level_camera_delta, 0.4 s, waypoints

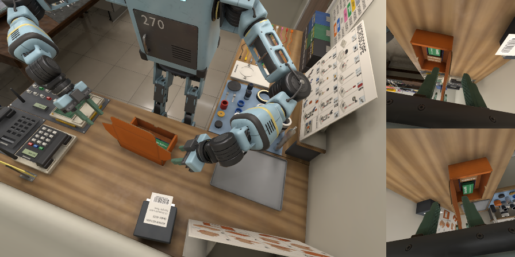R -322 635 434, 56 77 -30, 42 4 91, 43. L -6 632 290, -60 76 25, -43 -4 -90, 45. Base. Camera 1612, 6 85 53, 100 -7 0

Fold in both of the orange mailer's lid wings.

R508511496499499501500 L491511505499500499497 B500500500
